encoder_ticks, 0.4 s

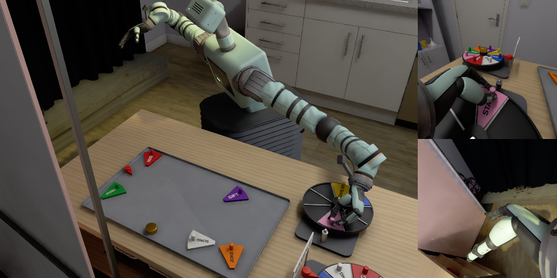R joints 3 91 57 140 -127 89 -67, 470 -287 211, 61 68 -42, 58 -74 -34, 81, tips 13 -10 103, 18 89 104, 3 90 105. L joints -27 58 83 65 109 -74 48, 219 831 60, 71 -16 -68, -20 -98 2, 2, tips 13 -29 104, 13 -49 105, 6 -37 54. Torso joints 89. Base. Camera 824 1358 881, -33 -74 -59, -91 42 -2
2086,3085,2698,3640,606,3064,1291,81,13,-10,103,18,89,104,3,90,105,1743,2707,2994,2788,3285,1203,2592,2,13,-29,104,13,-49,105,6,-37,54,89,0,0,2048

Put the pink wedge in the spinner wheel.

2087,3085,2698,3640,606,3064,1291,81,13,-10,103,18,89,104,3,90,105,1784,2766,3006,2656,3434,1056,2440,0,14,-36,102,14,-43,104,6,-38,54,89,0,0,2048
